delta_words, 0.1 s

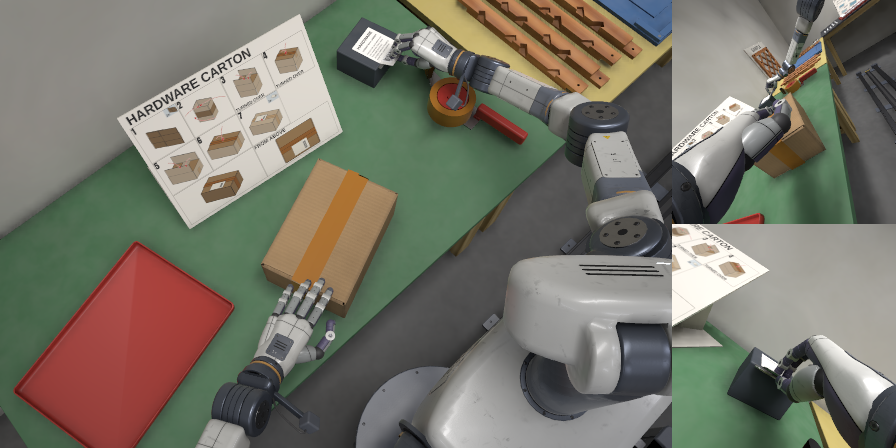R 141 1142 887, -60 71 37, -59 -71 38, 0, tips 15 45 122, 23 56 125, 6 57 124, -10 40 62, -21 39 56. L -60 1086 226, 16 93 32, -40 36 -84, 34, tips 56 -92 66, 26 -137 105, 5 -145 109, -17 -133 108, -41 -114 95. Base. Camera 2030, 0 93 38, 100 0 0

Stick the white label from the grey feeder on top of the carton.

R right 14 up 19 near 8 tipaway 0t502512495i498486494m499492496r500500497l501500498 L right 1 up 1 near 1 tipaway 0 close 1t501500500i500499499m501500500r500500500l500500500 B500500500
